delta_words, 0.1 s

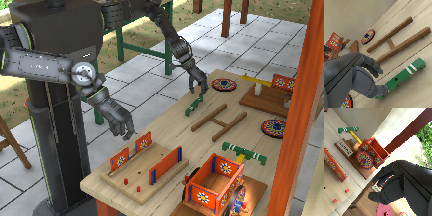R -118 621 836, 0 100 0, 92 0 -39, 19, tips 13 23 105, 20 55 106, 6 55 106, -8 34 55, -18 33 50. L 149 800 1380, 0 100 0, -87 0 49, 25, tips 12 -21 105, 20 -58 105, 5 -58 105, -8 -34 56, -18 -33 50. Base. Camera 872, 0 54 84, 100 0 0

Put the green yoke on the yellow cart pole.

R right 0 close 1t500500500i500500500m500500500r500500499l500500500 L right 1 down 22 close 1t500500500i500500500m500500499r500500500l500500499 B500500500
